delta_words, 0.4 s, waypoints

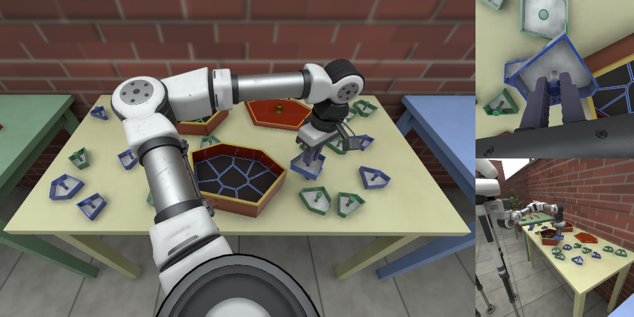R 197 441 375, 1 100 0, -83 1 -56, 14. Base. Head 0 50. Camera 582, 0 76 65, 100 0 0

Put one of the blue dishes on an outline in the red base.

R left 112 down 10 away 3 cw 9 tipleft 1 close 14 B500500500
